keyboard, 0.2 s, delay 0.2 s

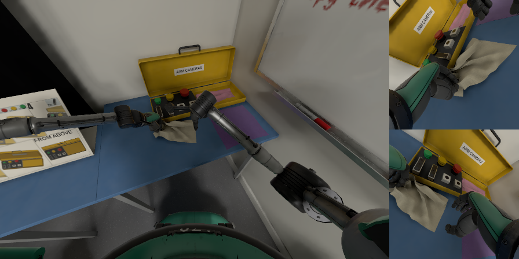R 4 447 392, -1 100 -1, -4 1 100, 48, tips 15 15 124, 21 78 125, 4 79 126, -13 79 122, -28 81 110. L -185 510 396, 0 100 1, -35 1 -94, 0, tips 17 -45 121, 20 -59 125, 4 -48 126, -13 -49 122, -27 -50 110. Base. Head 0 46. Camera 1312, 0 79 62, 100 0 0

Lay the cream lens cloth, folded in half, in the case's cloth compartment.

L> ring 0 1 0 little 0 1 0
